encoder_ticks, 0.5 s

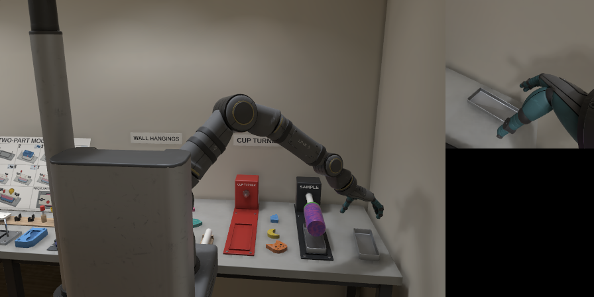R joints 42 42 -18 86 5 11 48, 395 -499 138, 40 -4 -92, -11 -99 0, 81, tips 13 -10 103, 18 89 104, 3 90 105. Torso joints 568. Base. Camera -700 -226 613, 96 12 -25, 12 -99 -1
2530,2528,1838,3029,2101,2178,2600,81,13,-10,103,18,89,104,3,90,105,568,0,0,2048

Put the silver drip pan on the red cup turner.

2529,2533,1837,3028,2102,2175,2601,74,13,-3,105,18,82,106,3,83,105,568,0,0,2048
